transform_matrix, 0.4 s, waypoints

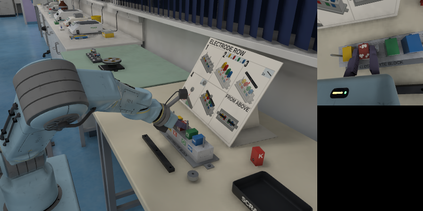R 536 -88 64, 82 0 -58, 0 -100 0, 24. Base. Camera 153 -728 484, 38 82 -43, 91 -42 -1
matrix: 0.575 0.000 0.818 0.536 0.000 -1.000 0.000 -0.088 0.818 0.000 -0.575 0.064; gripper: 0.024
base: 0.000 0.000 0.000

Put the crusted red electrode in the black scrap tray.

matrix: 0.576 -0.001 0.818 0.536 -0.001 -1.000 0.000 -0.088 0.818 0.000 -0.576 0.063; gripper: 0.000
